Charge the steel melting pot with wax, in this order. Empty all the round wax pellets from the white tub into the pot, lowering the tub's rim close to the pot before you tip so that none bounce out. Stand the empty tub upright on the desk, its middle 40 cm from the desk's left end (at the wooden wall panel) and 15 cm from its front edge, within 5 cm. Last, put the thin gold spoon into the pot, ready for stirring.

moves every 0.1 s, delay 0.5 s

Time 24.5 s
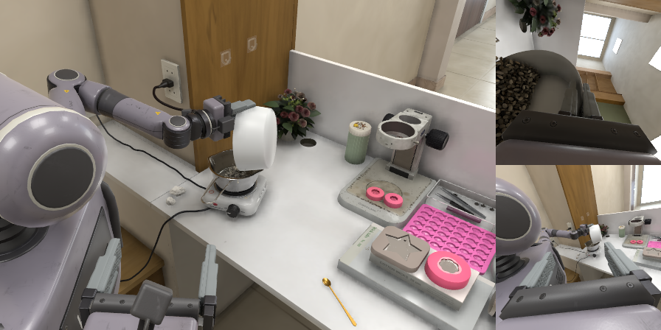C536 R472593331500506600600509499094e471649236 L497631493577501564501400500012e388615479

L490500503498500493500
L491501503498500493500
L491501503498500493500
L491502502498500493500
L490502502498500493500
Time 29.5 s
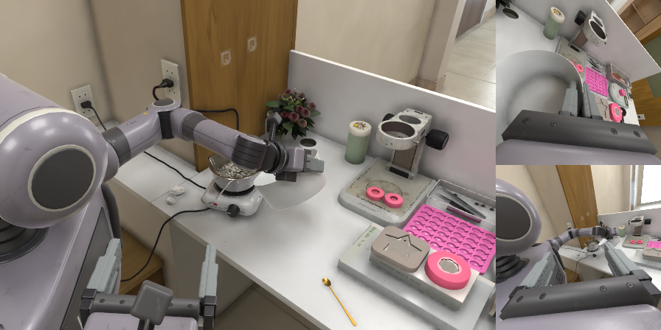C536 R472593331500506600600509499094e471649236 L538652450574550545566459437012e448633475

L494520479508517505500
L494521478508517505500
L494521478507516505500
L493521478507516505500
L492521480508517504500
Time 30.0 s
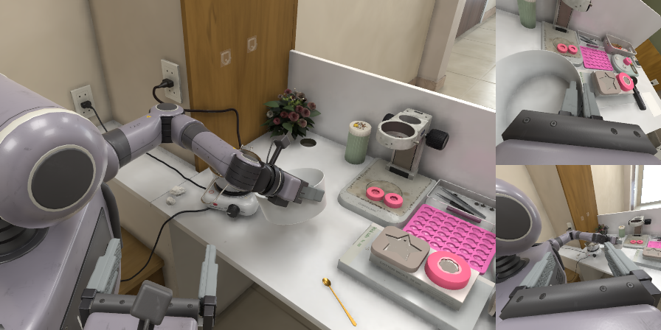C536 R472593331500506600600509499094e471649236 L537664438579553531548478415012e446636475

L491523483508518503500
L491523489507517502500
L490523493506516501500
L490521496505514500500
L491518498504512500500
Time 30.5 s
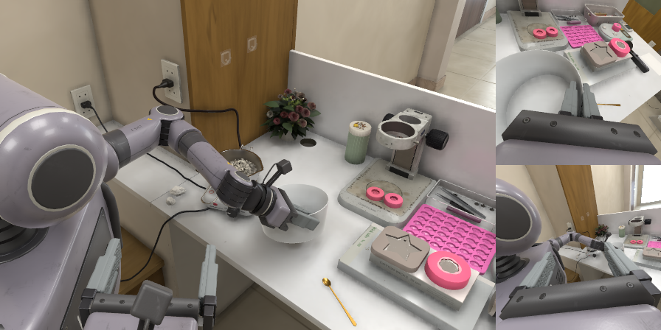C536 R472593331500506600600509499094e471649236 L534675427580558514521494402012e446638475

L494512499503508500500
L497507499502505500500
L498504500
hold
hold
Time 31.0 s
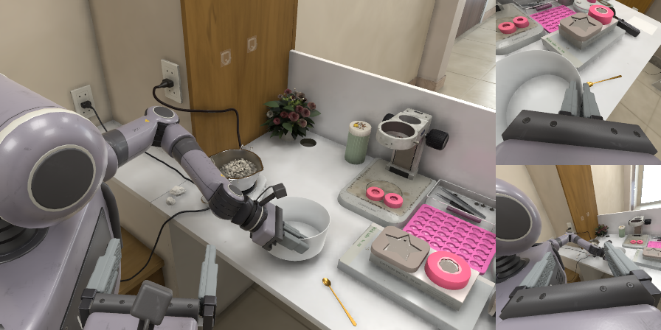C536 R472593331500506600600509499094e471649236 L529687422581559497492506401012e440639477

hold
L500501500501500500500
L500503500503500501500
L500505501505500501500
L500505502505501501500
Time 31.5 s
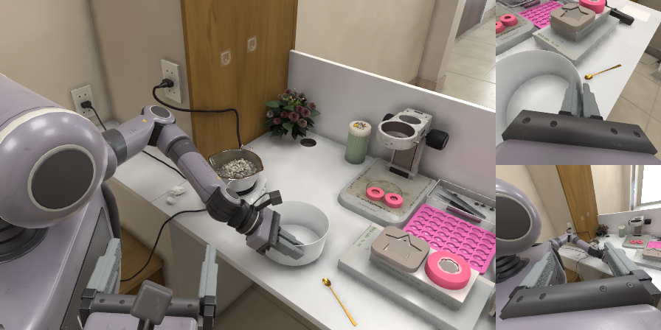C536 R472593331500506600600509499094e471649236 L528690422580559493485508401012e439639478

L500505502504500501500
L500505500
L500506499500500500500
L500506500
L499507500
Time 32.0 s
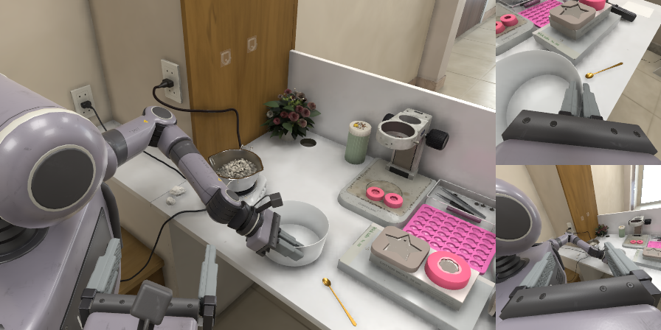C536 R472593331500506600600509499094e471649236 L528691422579561496485513402012e440639477

L500500500500500501500
hold
hold
hold
hold
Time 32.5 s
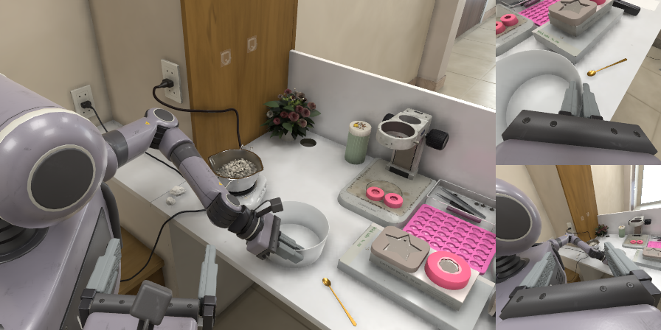C536 R472593331500506600600509499094e471649236 L528693422580560497485515402012e441640477

hold
L500500500500500500519
hold
hold
hold
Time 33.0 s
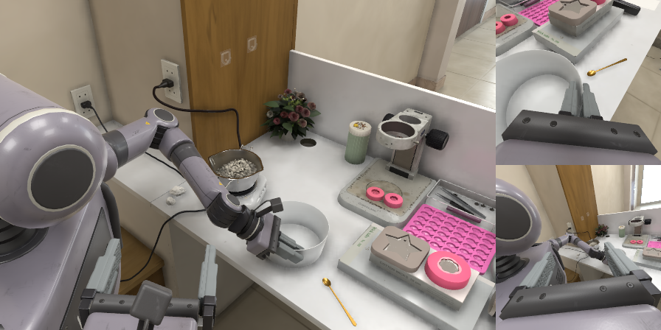C536 R472593331500506600600509499094e471649236 L528693422579561497485515402012e441640477

hold
hold
hold
hold
L498488501
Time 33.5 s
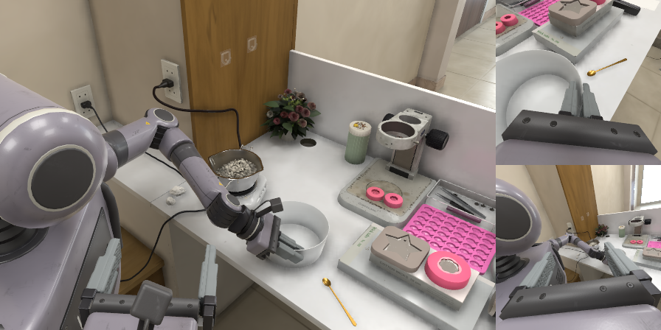C536 R472593331500506600600509499094e471649236 L528693422579561497485515402031e441640477

L497475500
L500465496498502497500
L506463492497505494500
L514470487495508491500
L520479482494510489500
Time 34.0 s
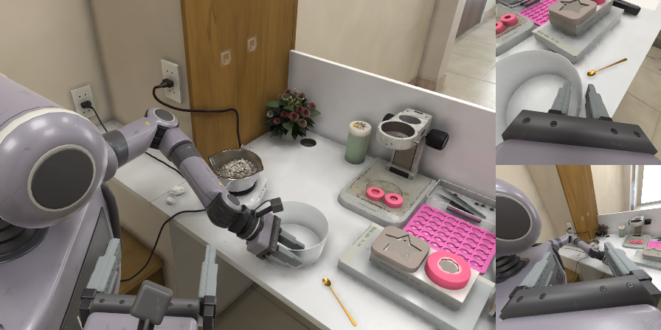C536 R472593331500506600600509499094e471649236 L528693422579561497485515402031e440639477

L523489479493512489500
L523494479493513489500
L522497480494514490500
L521497481494515492500
L520496481495516493500
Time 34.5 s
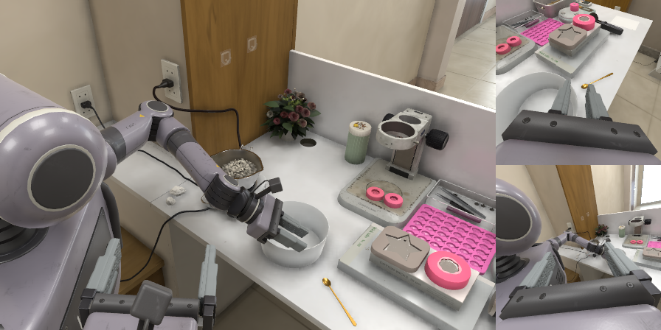C536 R472593331500506600600509499094e471649236 L531676418584552487478512403031e439636478

L519497481495517494500
L518499480497518496500
L517501479499518498500
L515506478502518501500
L513512479504517503500
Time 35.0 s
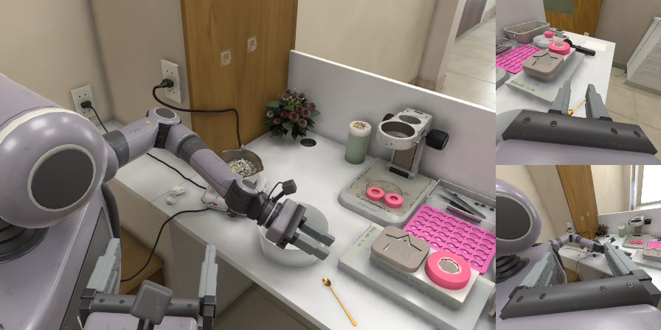C536 R472593331500506600600509499094e471649236 L544673408585534460456507411031e445640475

L510516483507515506500
L507520486510513508500
L504521490512512509500
L501523494513511509500
L499523497513509510500
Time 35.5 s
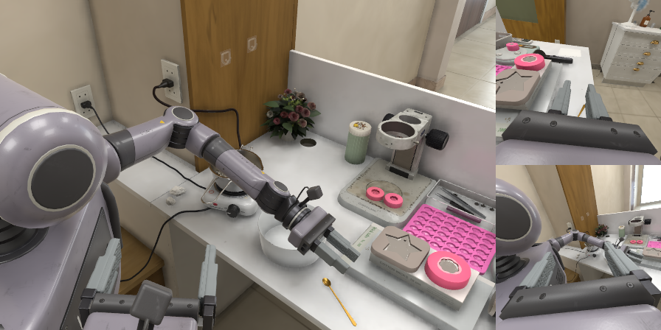C536 R472593331500506600600509499094e471649236 L553674397569530434430507429031e461631467

L497523499513508510500
L495522502513507510500e513493478
L493521504513506509500e510498483
L493518505511505508500e507500487
L494515505509504506500e506502490
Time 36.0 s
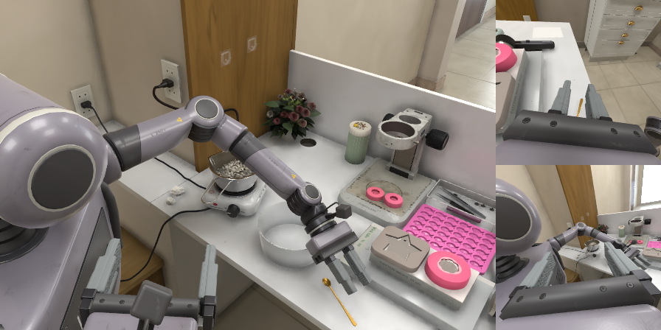C536 R472593331500506600600509499094e471649236 L556685390547552428414507449031e474619452

L496511504506503504500e505504493
L497507502504502503500e503502495
L499503501e501501498
Le501501499
hold
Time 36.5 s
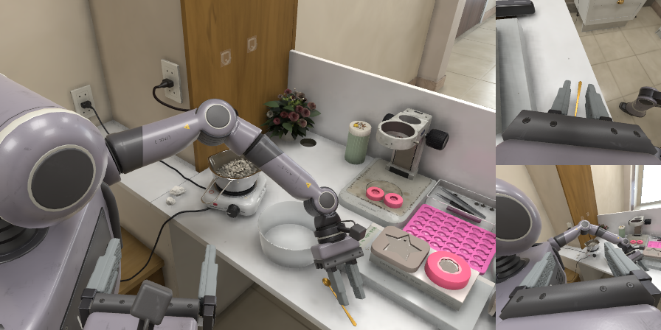C536 R472593331500506600600509499094e471649236 L553695391529572437408501460031e480618443

hold
L500500499500500500493
L500501498
L501503496
L502503495500499500500
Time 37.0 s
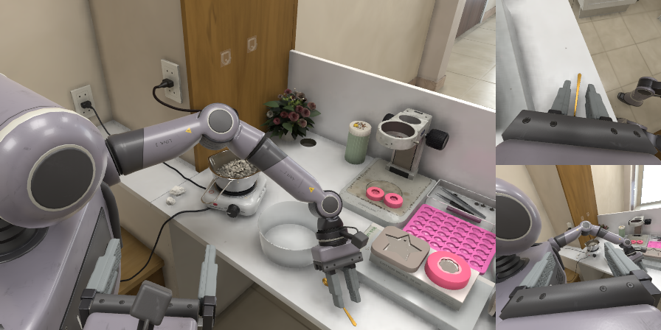C536 R472593331500506600600509499094e471649236 L552698392524576440407500462031e480618442

L502503495e501505499
L501503496e502506499
L501504496e501506499
L501503495e501504498
L501504495501499500500e501502497
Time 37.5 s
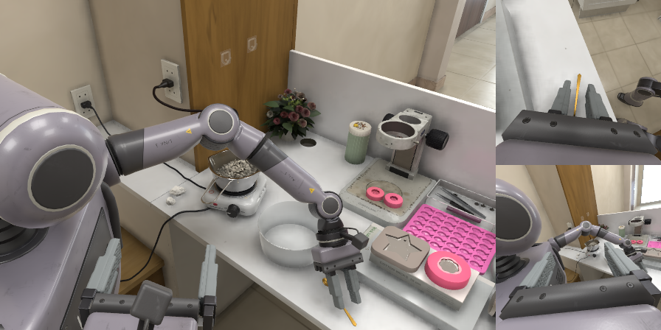C536 R472593331500506600600509499094e471649236 L552699391524576440407500462025e481619441

L501504496e502503497
L501503495e500504499
L501503496e501504498
L501504497e501506499
L501505499e501506499
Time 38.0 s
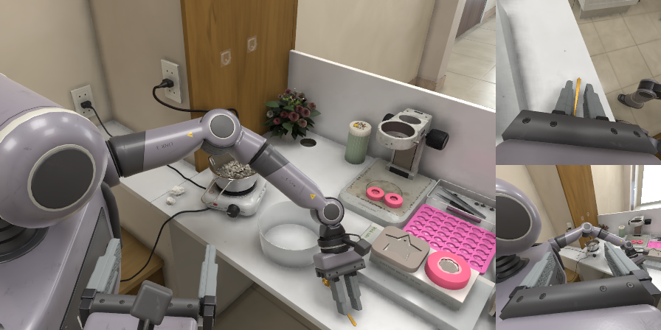C536 R472593331500506600600509499094e471649236 L553700389525576440408500461024e481621440

L500506500
L500500500
hold
hold
hold
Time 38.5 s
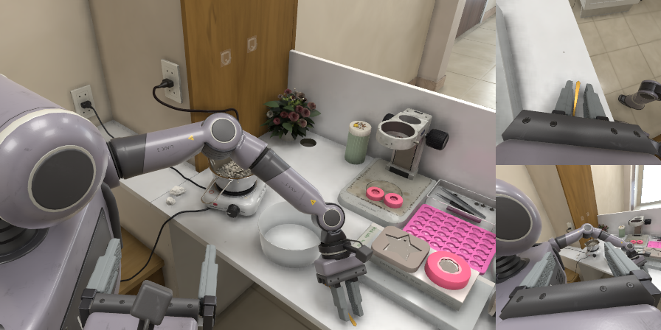C536 R472593331500506600600509499094e471649236 L554702387525577441408500461023e482624439

hold
hold
L500500500500500500497
L500501500
hold
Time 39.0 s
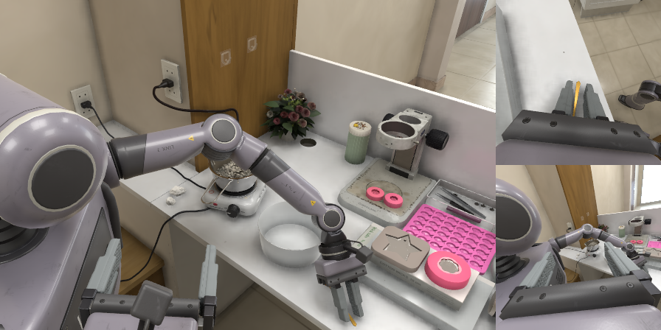C536 R472593331500506600600509499094e471649236 L554702387525577441408500461024e482624439

hold
L500501500500500500497
hold
L500501500500500500497
hold
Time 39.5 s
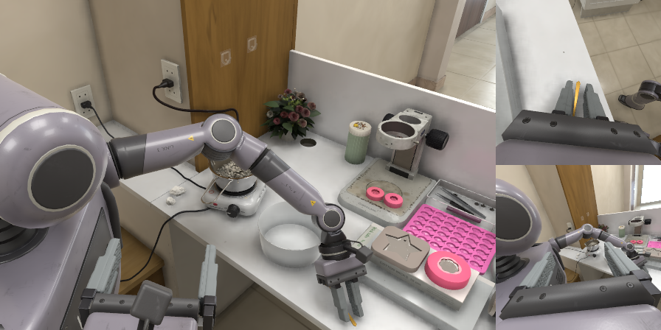C536 R472593331500506600600509499094e471649236 L554702387525577441408500460020e482624439

L500501500500500500497
hold
L500501500500500500497
hold
L499501500500500501497
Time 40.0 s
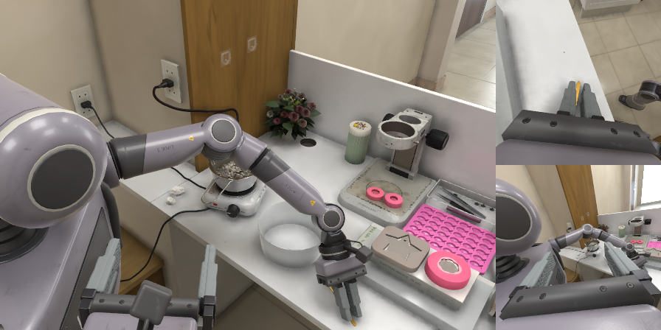C536 R472593331500506600600509499094e471649236 L554702387525577441408500460015e482624439

hold
hold
hold
L500489500e497497506
L500477501e495489509
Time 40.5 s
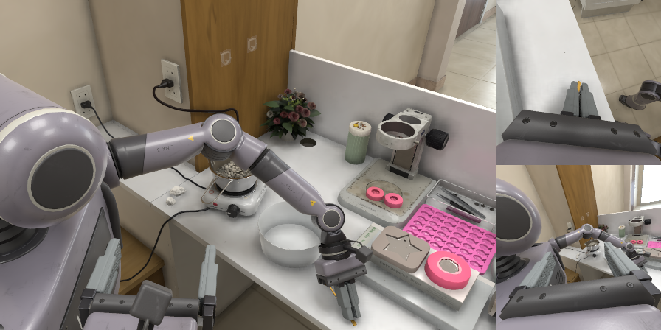C536 R472593331500506600600509499094e471649236 L554702387526577441408500460007e482624439

L500465506500498499500e491482516
L497461510500496498500e487477521
L496457516499493497500e482475526
L495454520499492497500e478472526
L494452523499491497500e475473526
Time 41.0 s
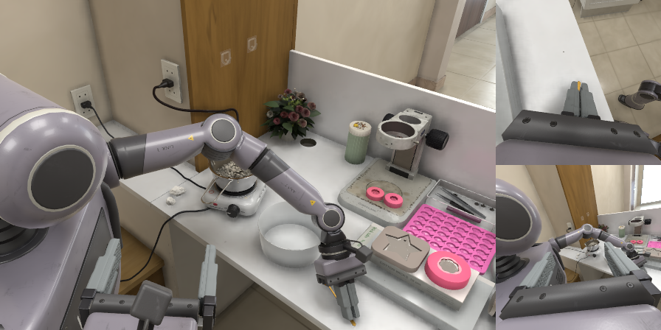C536 R472593331500506600600509499094e471649236 L554699387525577441408500460006e481622441

L494452524499491497500e473476525
L493456528498489496500e469484528
L491461533498487495500e465492531
L489469539498485494500e462499532
L489477542498484494500e461507531
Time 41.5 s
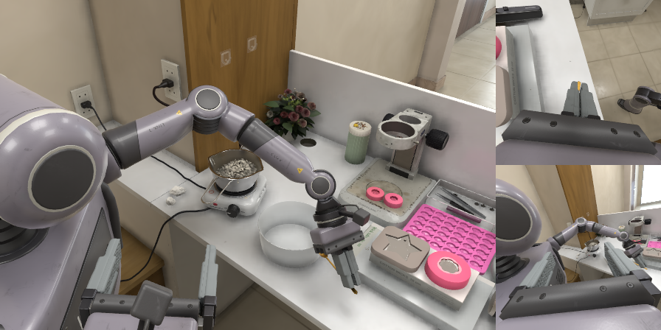C536 R472593331500506600600509499094e471649236 L552677394535575443413503451006e471608454

L488487543497483494500e461516529
L488494544497483494500e461521526
L488497545497483493500e460519522
L488499545498483493500e462521518
L487498544498483494500
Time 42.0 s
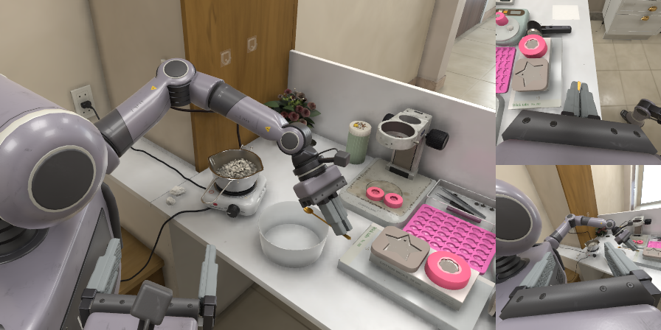C536 R472593331500506600600509499094e471649236 L546656412553569451427508432006e452605470

L487498546497482494500
L487498546497482493500
L487498546498483493500
L487498545498483494500
L486498546497483494500
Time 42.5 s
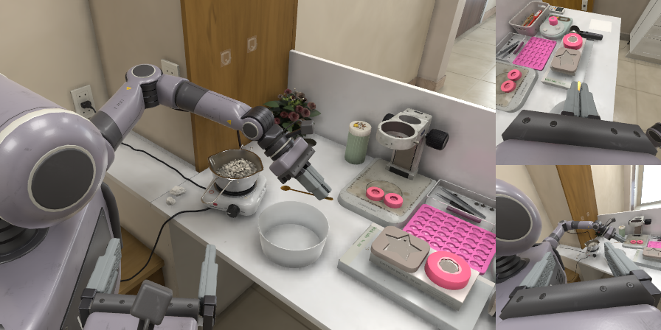C536 R472593331500506600600509499094e471649236 L539654435574559468453511413006e431616481

L486498546497483493500
L486498546498483493500
L485498546498483493500e478517496
L485498546497482494500
L485497545497483494500
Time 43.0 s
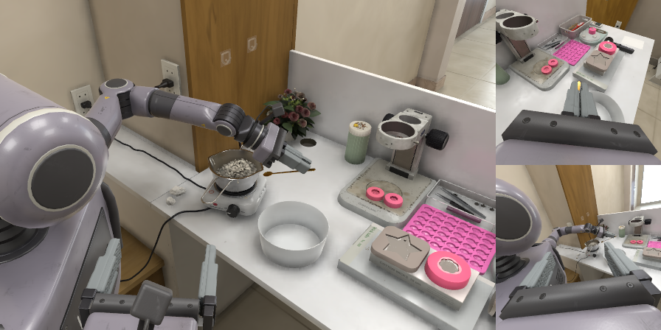C536 R472593331500506600600509499094e471649236 L531653460587549491484510402006e413626484

L486498542498484494500
L488498536499487495500
L490499529499489496500
L492499521499492497500
L495499514499495498500
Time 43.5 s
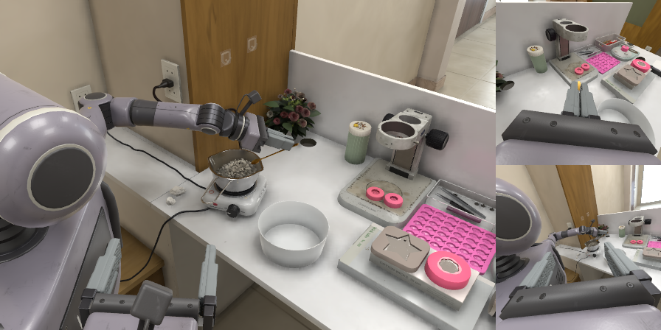C536 R472593331500506600600509499094e471649236 L523652484591538517517505402006e401633482

L498499507
L500500502500499499500
hold
hold
L499511499500500501500e499506499
